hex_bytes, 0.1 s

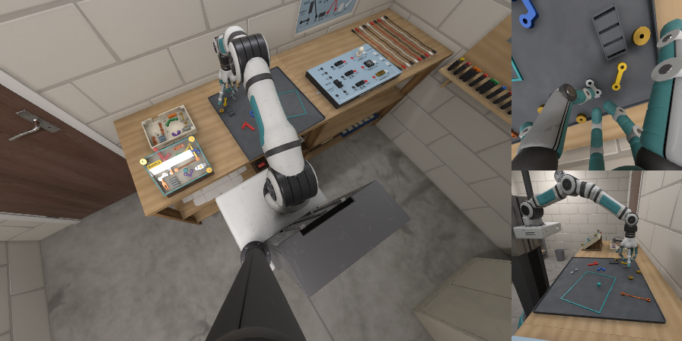R -143 758 792, 0 100 0, -70 0 71, 22, tips 0 -19 146, 113 -36 129, 11 15 147, -11 15 146, -112 -36 130. Base. Camera 825, 0 93 36, 100 0 0

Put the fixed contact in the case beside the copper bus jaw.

8188198087FF8005DEDC7800800800800800800800800800800800800800800800800800800
